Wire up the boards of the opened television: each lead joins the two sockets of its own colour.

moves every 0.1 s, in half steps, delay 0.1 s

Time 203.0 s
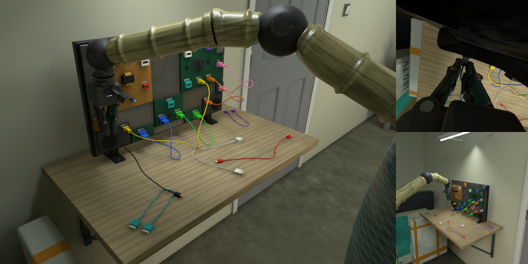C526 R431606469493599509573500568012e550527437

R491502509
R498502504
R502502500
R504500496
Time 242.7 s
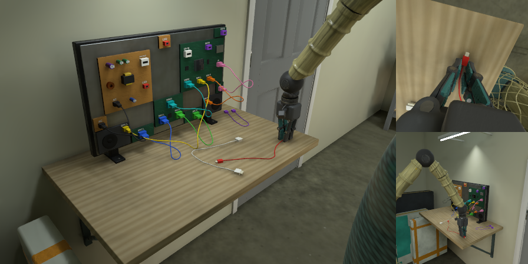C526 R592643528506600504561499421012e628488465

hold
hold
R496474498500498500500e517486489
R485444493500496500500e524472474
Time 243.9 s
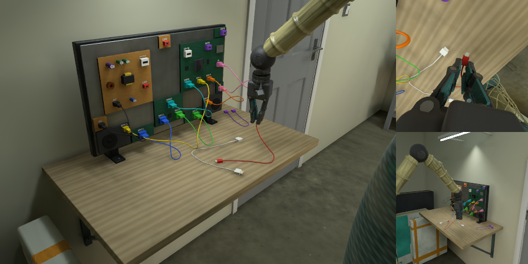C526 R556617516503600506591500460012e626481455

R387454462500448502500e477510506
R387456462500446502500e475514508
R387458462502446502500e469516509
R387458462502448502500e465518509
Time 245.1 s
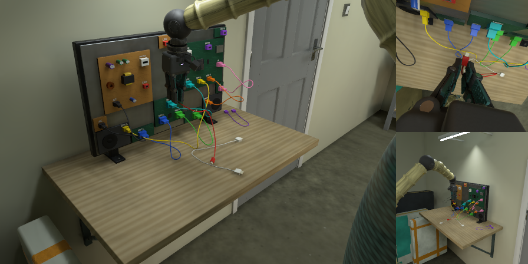C526 R480588494494600508577500563012e597494457

R443488513502490502500
R464496523
R483498517
hold
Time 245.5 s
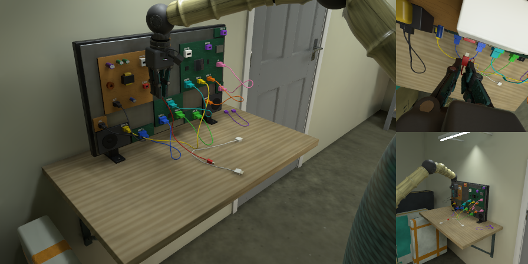C526 R469586497493599508573500568012e586502457

hold
hold
hold
hold
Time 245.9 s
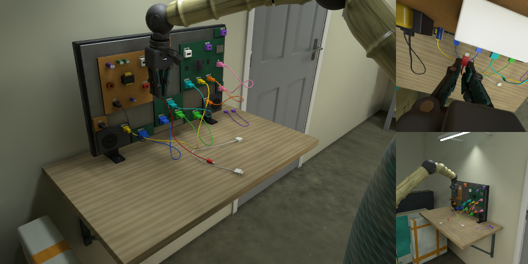C526 R469586497492599508573500568012e586502457

hold
R494490501
R486482503498500498500
R486484501
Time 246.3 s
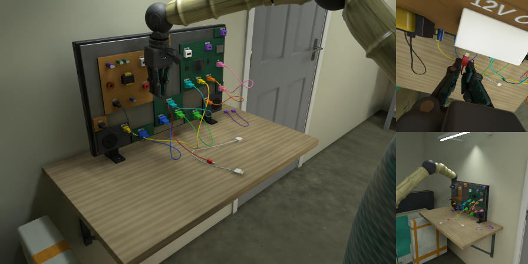C526 R468584497493599508573500568012e585503457

R488490501
R492494503
R495498506
R495502506
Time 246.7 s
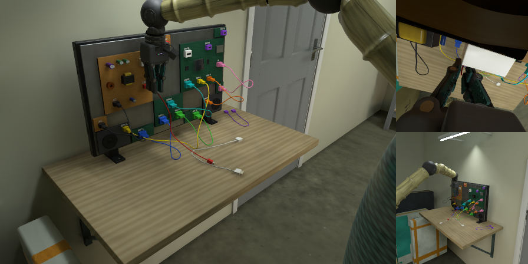C526 R466582498493600507573500568012e582504456

R495500506
R494498505
R491500507
R489500511
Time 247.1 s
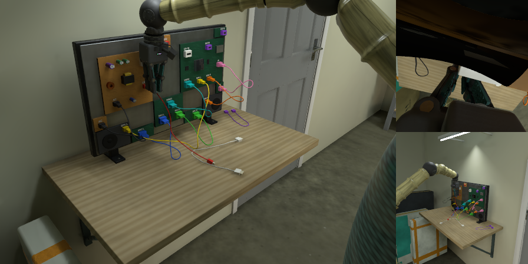C526 R464583499494600507573500568012e581506457

R487500515
R487500515
R487500515
hold
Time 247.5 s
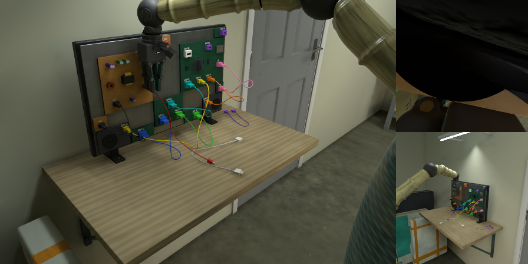C526 R463582500495600506573500568012e579508457

hold
R493502507
R498502502
R502502498
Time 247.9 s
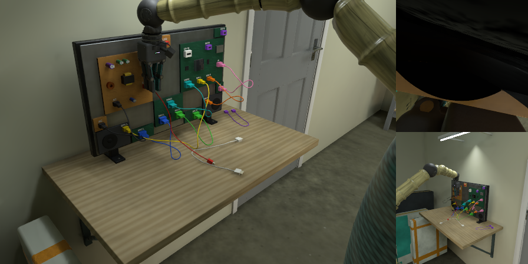C526 R463582500495600506573500568012e578509457

R504500496
R504500496
hold
hold
R502500498
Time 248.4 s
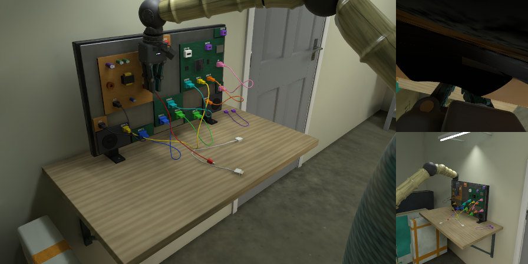C526 R464583500493599508573500568012e580506456

R500500500500500500511
hold
hold
hold
hold
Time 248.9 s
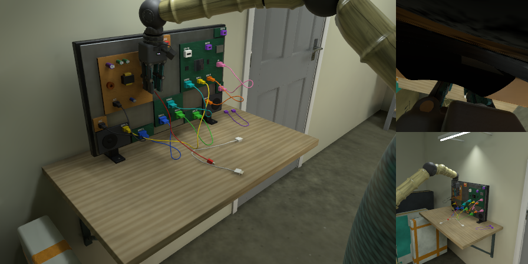C526 R464583500493599508573500568023e580506456

hold
R511476487
R527458472498500498500e531466493
R550464458498496496500e549456494
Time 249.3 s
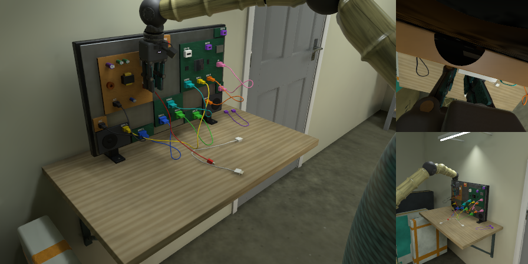C526 R465580499493599508573500568023e581505456

R566494456498490496517
R571542464497486494500
R573580474495482490500
R570602482493480487500e535508535
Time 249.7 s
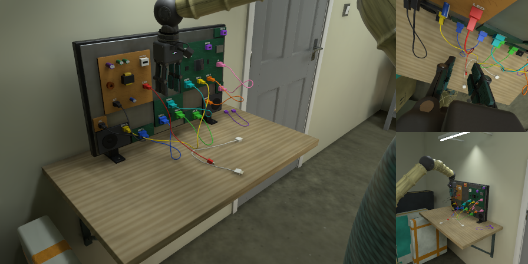C526 R479583490496600506567498574040e593496455

R568606484493480489500e529516541
R567604486493480489500e525520538
R565602486493480489500e519524538
R561604487495480492500e513526535
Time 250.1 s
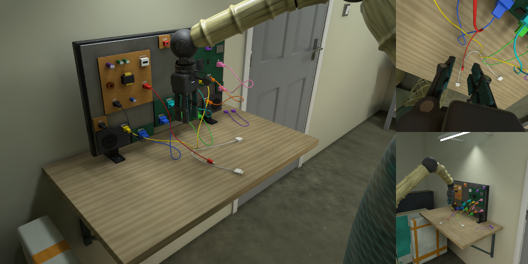C526 R495606486504600501555497584040e600498463

R559602491495482492500e509528533
R547588490495488494500e502528528
R531574493496492496500e496526522
R516556495
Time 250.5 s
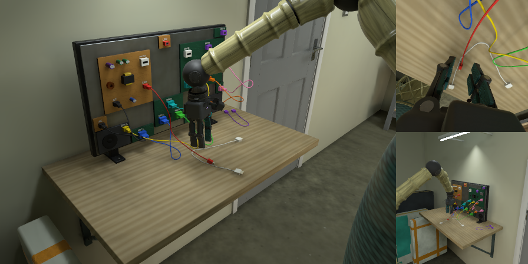C526 R506627484509600498545498590040e602504470

R508544497
R502522500500500500500
hold
hold
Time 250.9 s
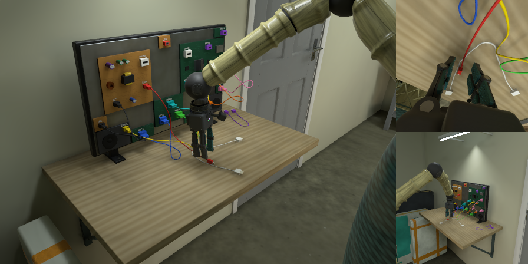C526 R508635484510600497543498590040e600508472

hold
R502510498502500500479
R504522498
R504526498
R502524500
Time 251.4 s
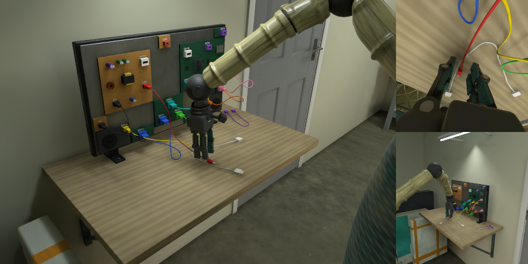C526 R508637483510600498543498590026e599508472

R500520500
R500512498
R500504498
R500500500
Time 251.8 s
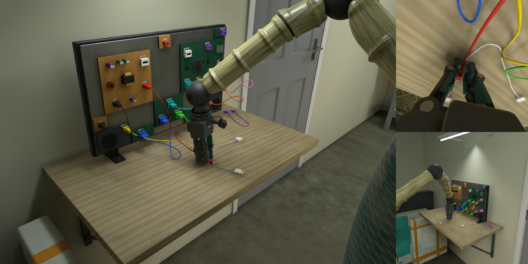C526 R508641483510600498543498590019e598510473

R500500500500500500481
hold
hold
hold
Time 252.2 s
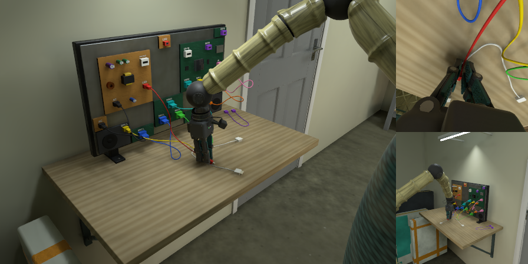C526 R508642483510600498543498590009e598510473

hold
hold
R498472500502504502500e514488499
R496442502500512504500
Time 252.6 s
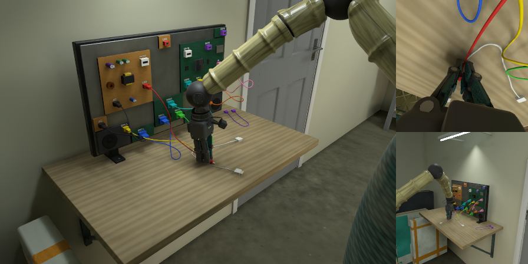C526 R508641483510600498544498590009e597510473

R495424508497538514500
R491424511492566523500
R489428513486578527500
R489434515482580527500e564466498
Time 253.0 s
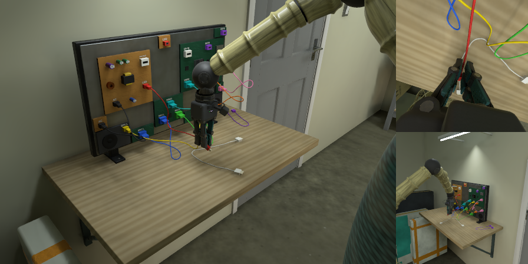C526 R507625485495600494573508568009e606502470

R491438515478580526500e564474502
R491442513474580524500e562478501
R489444513468576521500e558484505
R489446513464574521500e555490509
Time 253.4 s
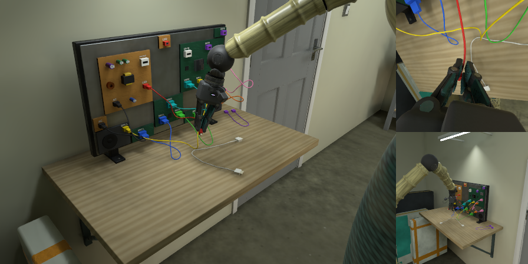C526 R504612488471595487595531511009e620495470

R491450513458572520500e555496513
R491450513454570518500e555500515
R491450513450568516500
R491450513446566515500
